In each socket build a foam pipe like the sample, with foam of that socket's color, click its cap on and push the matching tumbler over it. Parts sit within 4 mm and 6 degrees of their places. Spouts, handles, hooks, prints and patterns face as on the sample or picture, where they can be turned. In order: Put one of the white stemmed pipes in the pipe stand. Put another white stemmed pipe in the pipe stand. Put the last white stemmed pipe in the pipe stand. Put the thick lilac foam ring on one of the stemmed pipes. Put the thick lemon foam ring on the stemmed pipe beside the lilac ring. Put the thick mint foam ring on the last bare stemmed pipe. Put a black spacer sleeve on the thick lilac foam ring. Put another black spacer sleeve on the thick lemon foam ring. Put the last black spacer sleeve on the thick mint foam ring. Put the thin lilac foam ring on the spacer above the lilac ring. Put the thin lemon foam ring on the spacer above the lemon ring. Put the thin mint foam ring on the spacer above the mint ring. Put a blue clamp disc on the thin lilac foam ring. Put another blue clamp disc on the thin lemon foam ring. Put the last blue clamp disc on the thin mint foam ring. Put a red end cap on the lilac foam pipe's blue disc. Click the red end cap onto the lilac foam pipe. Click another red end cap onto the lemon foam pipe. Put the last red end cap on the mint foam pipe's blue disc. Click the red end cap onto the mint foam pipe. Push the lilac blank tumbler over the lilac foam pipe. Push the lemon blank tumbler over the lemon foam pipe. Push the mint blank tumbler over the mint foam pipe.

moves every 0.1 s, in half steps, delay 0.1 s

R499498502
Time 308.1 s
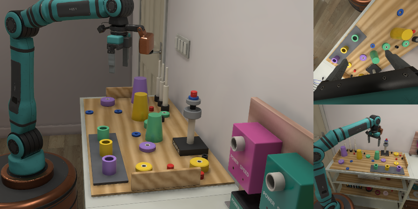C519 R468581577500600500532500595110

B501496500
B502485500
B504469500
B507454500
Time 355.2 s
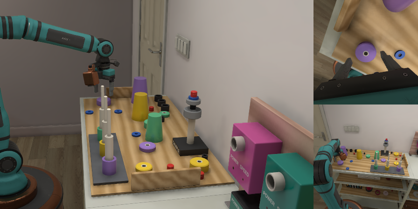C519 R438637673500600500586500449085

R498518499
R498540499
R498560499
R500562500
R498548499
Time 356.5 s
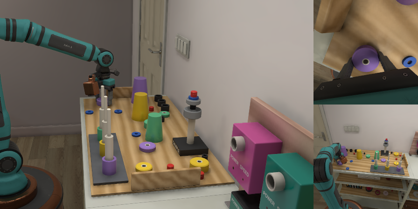C519 R438649673500600500586500449067

hold
hold
R498498499500500500494
hold
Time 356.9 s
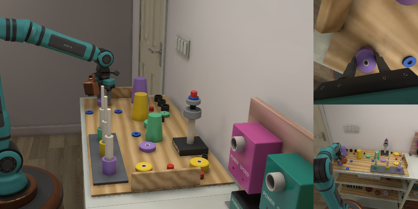C519 R438649673500600500586500449050

hold
hold
R498498499500500500490
hold
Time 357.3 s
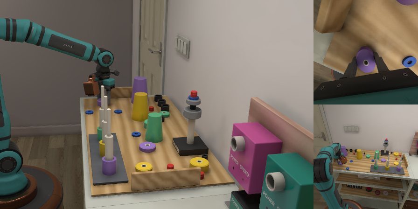C519 R438649673500600500586500449047

R498498499500500500503
hold
hold
R498498499500500500494
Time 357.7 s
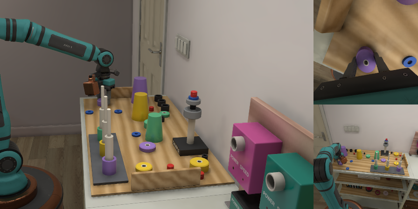C519 R438649673500600500586500449048

hold
hold
hold
hold
hold
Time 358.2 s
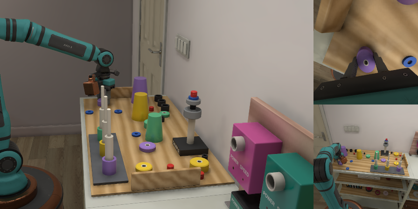C519 R438649673500600500586500449045

R499470498
R498442494500500500496
R502402483500500500490
R504380468
R507372450
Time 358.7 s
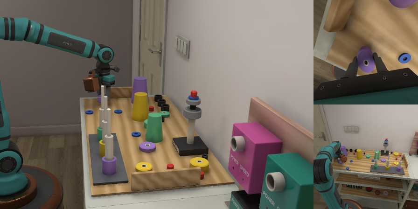C519 R438642673500600500586500449042

R504406455500500500503
R502448470
hold
hold
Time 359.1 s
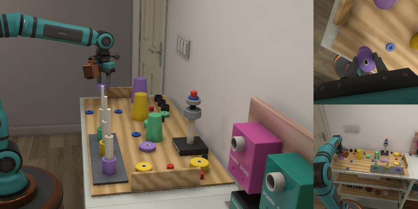C519 R439626666500600500586500449044

hold
R497472497500500500493
R500442492
R502408470
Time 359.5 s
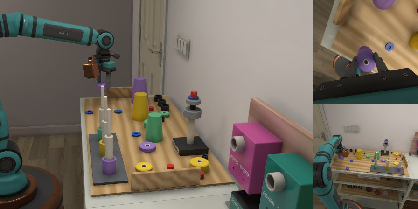C519 R440625666500600500586500449045

R508390446
R512392416
R517402394
R520418376499500498508
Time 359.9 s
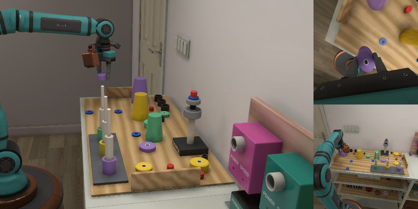C519 R441610659500600500586501449042

R522430368
R522442359
R523450357
R523458355
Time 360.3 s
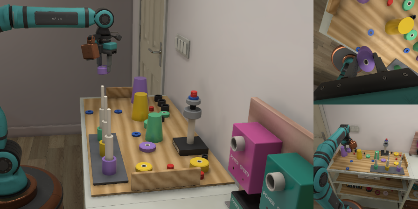C519 R445598639500600501586500450043

R524462354498500501506
R524468352
R523472351
R523476351
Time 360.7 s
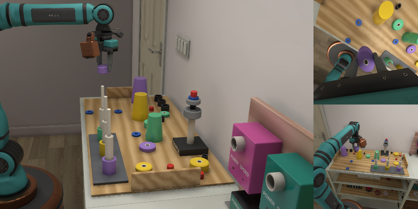C519 R449591616500600501586501450043

R523478351
R525480350
R525482350
R525484348
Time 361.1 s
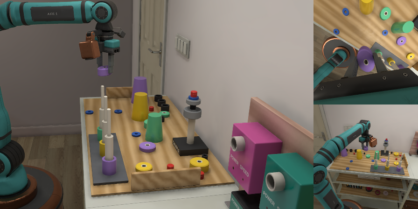C519 R453587592500600501586501450042

R525484348
R525486348
R525486350
R525488350
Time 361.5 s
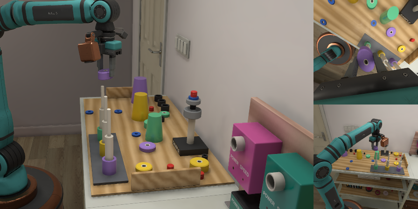C519 R457585571500600501586501450043

R525490350
R525492348
R525494348
R525496350
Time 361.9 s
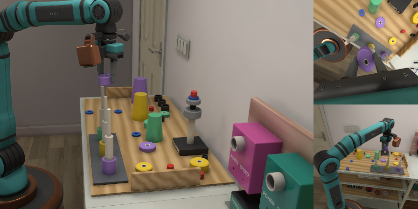C519 R461583544500600501586501450043

R525500350
R526508352
R524516359
R517528389
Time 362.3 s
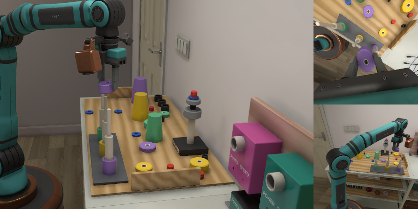C519 R466583520500600501586501450043

R511536426
R505528464
hold
hold
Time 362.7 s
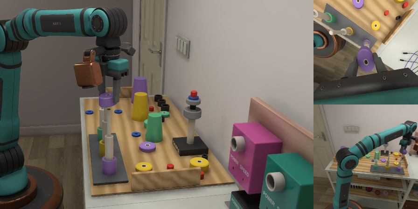C519 R468587505500600501586501450043

R501500502
hold
hold
hold
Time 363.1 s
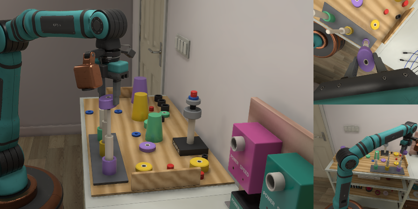C519 R468589504500600500586500449043

hold
R500496506
hold
hold
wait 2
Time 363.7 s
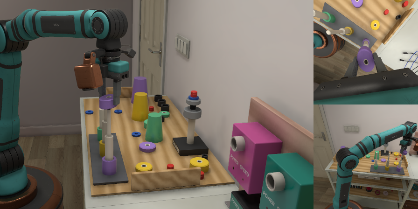C519 R468589504500600500586500449043

R499504502
R497508503
R497512505
R497512505
R499512504
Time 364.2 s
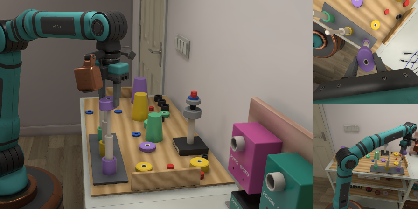C519 R468590504500600500586500449043

R499512502
R499514502
R500518500
R500518500500500500500
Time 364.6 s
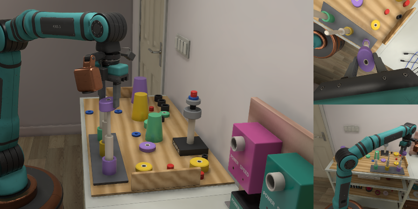C519 R468591505500600500586500449043

R500518500
hold
hold
hold
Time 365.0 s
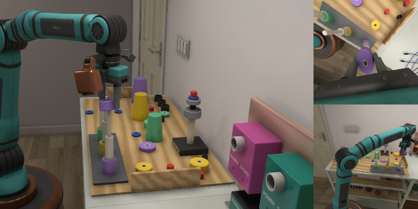C519 R468592505500600500586499450044

hold
hold
hold
hold
R500498500
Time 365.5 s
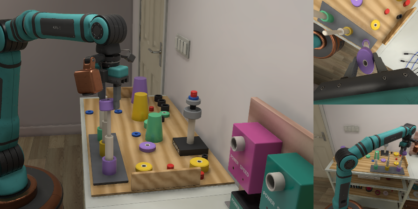C519 R468592505500600500586499450044

R500492500
R500490500
R499490502500500500509
hold
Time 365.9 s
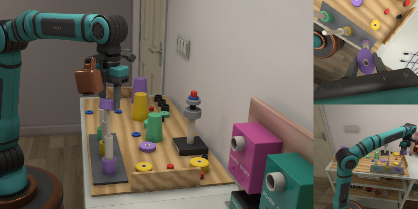C519 R469592504500600500586500449042

R499498502500500500507
R499504502
R499508502
R499510502
R501516502
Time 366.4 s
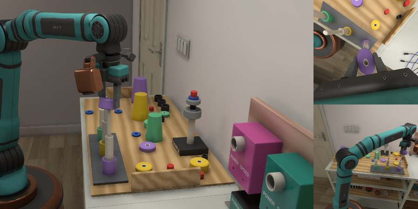C519 R468592504500600500586500449043

R501520502
R501524502
hold
hold
hold
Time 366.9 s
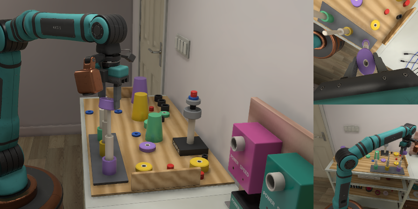C519 R469592504500600500586500449044

hold
hold
hold
hold
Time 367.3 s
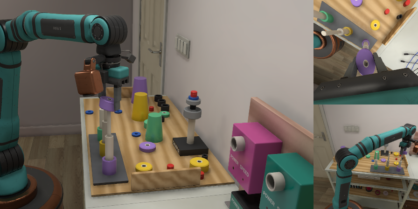C519 R469593504500600500586500450044

hold
hold
hold
hold
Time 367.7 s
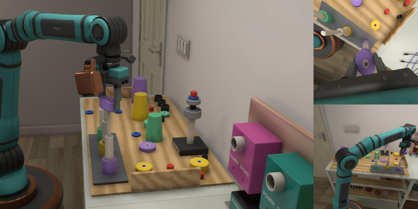C519 R469593504500600500586500450044

R500502500
R500492500
R500490500
hold
hold
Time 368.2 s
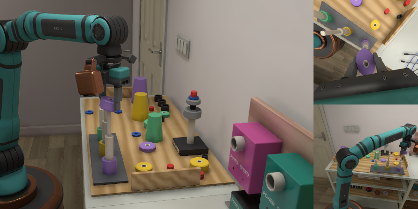C519 R469593504500600500586500450043

R499498502
R499504502
R499506502
R499508502
